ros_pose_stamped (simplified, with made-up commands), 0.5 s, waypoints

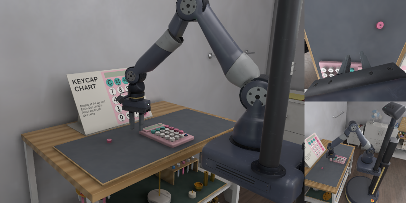R 496 167 75, 0 -1 -100, 94 34 -1, 30. Base. Camera -334 840 474, 71 -65 -26, -67 -74 1
pose: {position: {x: 0.4957, y: 0.1665, z: 0.0753}, orientation: {x: 0.572, y: 0.820, z: -0.005, w: 0.001}}
gripper: {position: 0.0301}
base: {forward: 0.0000, left: 0.0000, turn_left: 0.000}

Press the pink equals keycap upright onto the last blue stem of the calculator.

pose: {position: {x: 0.5659, y: 0.2479, z: 0.0638}, orientation: {x: 0.293, y: 0.956, z: 0.000, w: 0.003}}
